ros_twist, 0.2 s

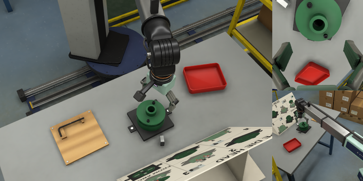R 406 -787 102, 0 0 -100, -89 46 0, 96. Base. Camera 461 -1327 944, -13 55 -83, 97 24 1

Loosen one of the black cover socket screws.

twist: {linear: {x: -0.036, y: -0.119, z: 0.000}, angular: {x: 0.02, y: 0.01, z: -0.01}}
gripper: {position: 0.056}
cmd_vel: {linear: {x: 0.000, y: 0.000}, angular: {z: 0.00}}
